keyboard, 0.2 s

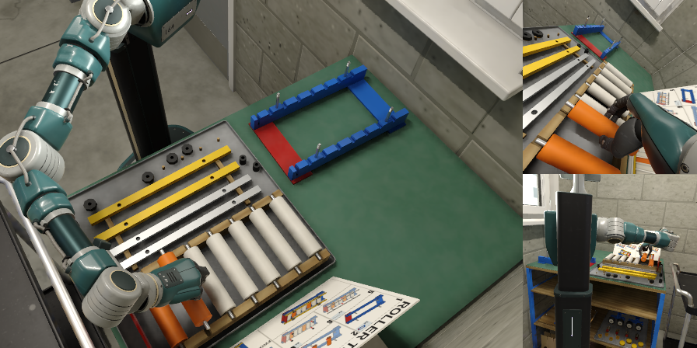R -108 922 284, 5 100 3, 82 -5 56, 31, tips 15 25 124, 24 70 125, 6 70 125, -10 40 59, -21 40 54. Base. Camera 1013, 5 86 51, 100 -5 0

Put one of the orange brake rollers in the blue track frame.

> d10 r37 w15 x15
